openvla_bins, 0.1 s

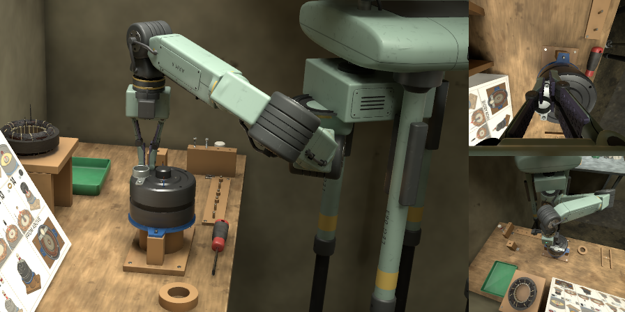R -177 5 1585, -6 93 36, 100 5 3, 8. Base. Camera 768, 6 -93 -36

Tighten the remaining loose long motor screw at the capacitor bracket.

129 128 128 126 155 139 0 128 128 128
